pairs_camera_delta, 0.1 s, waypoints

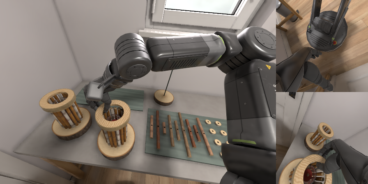R -131 55 343, -9 76 64, -93 -29 23, 17, tips 15 29 125, 23 60 126, 7 61 125, -10 43 56, -22 41 51. L -341 506 350, -54 66 52, -84 -42 -33, 96, tips 15 12 123, 21 -106 124, 4 -106 125, -13 -107 122, -28 -104 102. Base. Head -24 32. Camera 1272, 7 -76 -65

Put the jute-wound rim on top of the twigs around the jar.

R: position x=-1 y=+7 z=+7 rotation rx=+0.0 ry=+0.0 rz=-0.1 grip=-15 thumb thumb_x=+0 thumb_y=+12 thumb_z=-3 index index_x=-1 index_y=-6 index_z=-2 middle middle_x=-1 middle_y=-6 middle_z=-2 ring ring_x=+0 ring_y=+0 ring_z=+0 little little_x=+1 little_y=+0 little_z=+0 | L: position x=+0 y=-1 z=+0 rotation rx=+0.2 ry=-0.1 rz=+0.1 | base forward=+0 left=+0 turn_left=+0.0 | head pan=+0.2 tilt=+0.1
